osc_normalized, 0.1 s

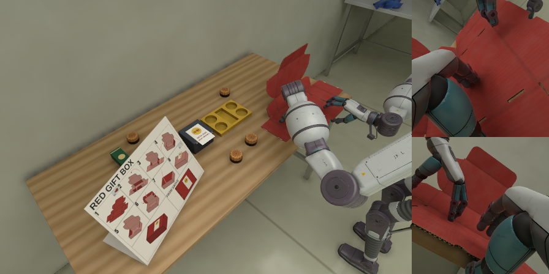R 497 -28 799, 74 1 -67, 67 0 74, 61, tips 22 17 153, 30 98 155, 6 98 154. L 645 108 800, 28 -2 -96, -3 100 -3, 119, tips 22 15 151, 30 -127 154, 5 -130 155. Base. Camera 188 1099 1697, 52 -46 -72, -69 -72 -4

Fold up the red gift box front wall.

[0.000, 0.000, 0.000, 0.000, 0.000, 0.000, -0.02, 0.000, 0.000, 0.000, 0.000, 0.000, 0.000, 0.000, 0.000, 0.000, 0.000, 0.000, 0.000, 0.000, 0.000, 0.000, -0.82, 0.000, 0.000, 0.000, 0.000, 0.000, 0.000, 0.000, 0.000, 0.000, 0.000, 0.000, 0.000]
